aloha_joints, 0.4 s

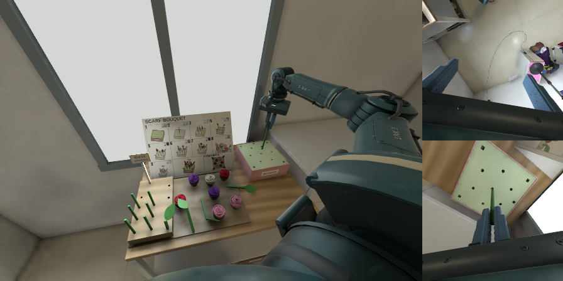R joints 93 80 -89 71 -90 94 -121, 416 -595 246, 0 1 -100, 92 39 0, 7. L joints 128 87 -96 133 115 -112 79, 268 337 359, 0 -1 -100, -48 88 -1, 110. Torso joints 413. Base. Head -36 37. Camera 100 -51 595, 65 -46 -60, -58 -81 0
[2.234, 1.526, -1.670, 2.316, 2.003, -1.949, 1.370, 1.00, 1.624, 1.397, -1.551, 1.244, -1.576, 1.643, -2.120, 0.06, 0.413, 0.000, 0.000, 0.000, -0.621, 0.647]

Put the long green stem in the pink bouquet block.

[2.234, 1.525, -1.671, 2.316, 2.003, -1.949, 1.371, 1.00, 1.610, 1.400, -1.558, 1.246, -1.581, 1.620, -2.115, 0.00, 0.413, 0.000, 0.000, 0.000, -0.620, 0.647]
